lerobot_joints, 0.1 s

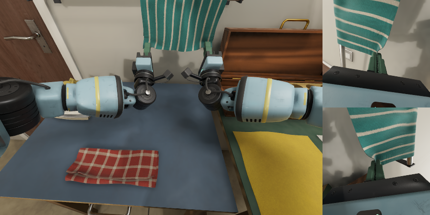R joints 121 27 -110 89 -33 -74 31, 739 -138 1038, 92 0 40, -40 -1 92, 2. L joints 118 19 -107 83 -33 -77 27, 738 82 1030, 91 1 41, 41 0 -91, 2. Torso joints 340. Base. Head 3 46. Camera 217 4 1242, 70 4 -72, 5 -100 0
{"right_j1.pos": 121.2, "right_j2.pos": 27.1, "right_j3.pos": -109.6, "right_j4.pos": 88.6, "right_j5.pos": -33.4, "right_j6.pos": -74.0, "right_j7.pos": 31.2, "right_grip.pos": 2, "left_j1.pos": 117.9, "left_j2.pos": 18.9, "left_j3.pos": -106.7, "left_j4.pos": 83.1, "left_j5.pos": -33.3, "left_j6.pos": -76.6, "left_j7.pos": 27.4, "left_grip.pos": 2, "t1.pos": 339.9, "forward.pos": 0.0, "left.pos": 0.0, "turn_left.pos": 0.0, "pan.pos": 2.9, "tilt.pos": 45.7}

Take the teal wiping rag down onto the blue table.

{"right_j1.pos": 121.4, "right_j2.pos": 27.5, "right_j3.pos": -109.6, "right_j4.pos": 89.4, "right_j5.pos": -33.1, "right_j6.pos": -73.9, "right_j7.pos": 30.9, "right_grip.pos": 0, "left_j1.pos": 118.0, "left_j2.pos": 19.1, "left_j3.pos": -106.6, "left_j4.pos": 83.8, "left_j5.pos": -32.9, "left_j6.pos": -76.8, "left_j7.pos": 27.0, "left_grip.pos": 2, "t1.pos": 339.9, "forward.pos": -0.2, "left.pos": 0.2, "turn_left.pos": 0.0, "pan.pos": 2.9, "tilt.pos": 45.7}
